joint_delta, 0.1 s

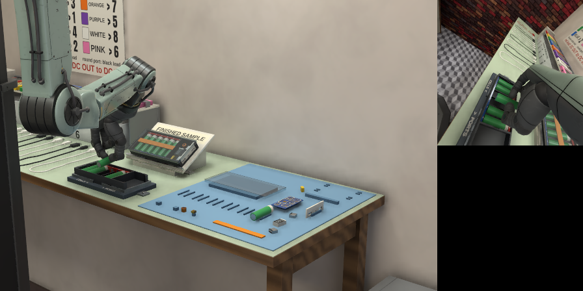R joints -83 -5 103 31 -81 -65, 20 392 57, 5 0 -100, -83 55 -4, 4, tips 22 39 129, 24 71 131, 8 55 76, -13 52 67. Torso joints 800. Camera 739 -1201 596, -25 93 -28, 96 26 0

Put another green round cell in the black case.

R499504488507498485496t501508496i501491495m500500500r500500500
